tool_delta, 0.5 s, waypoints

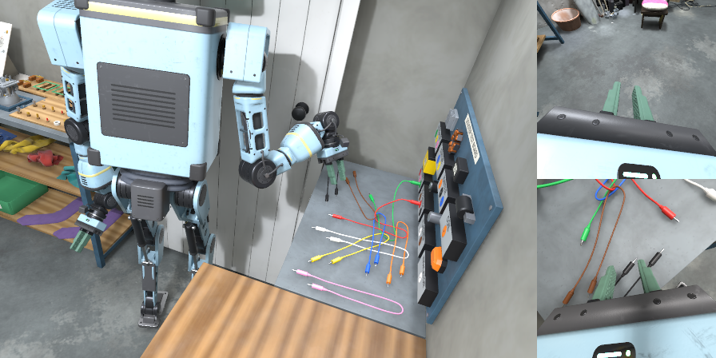R 331 740 1087, 33 85 -40, -77 0 -64, 39. L -606 1094 994, -33 55 -77, -84 20 50, 22. Base. Camera 1598, 6 58 82, 99 -11 0

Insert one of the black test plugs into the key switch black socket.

R480498540499501499500 L500500500 B500500500
